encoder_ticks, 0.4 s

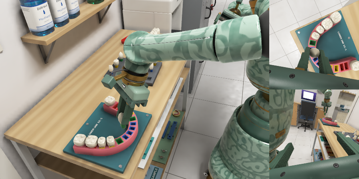R joints 10 46 -24 124 -79 72 -123, 305 -84 136, -18 98 -10, 89 20 41, 110. L joints 71 112 -78 108 -125 75 51, 309 657 133, 13 31 -94, 93 -36 1, 22. Torso joints 267. Camera -36 970 589, 54 -58 -61, -77 -64 -7
2159,2576,1770,3459,1145,2869,654,110,2852,3323,1162,3272,625,2904,2631,22,267

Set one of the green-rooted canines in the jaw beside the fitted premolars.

2159,2576,1770,3460,1145,2869,654,110,2852,3327,1158,3266,629,2900,2631,0,267
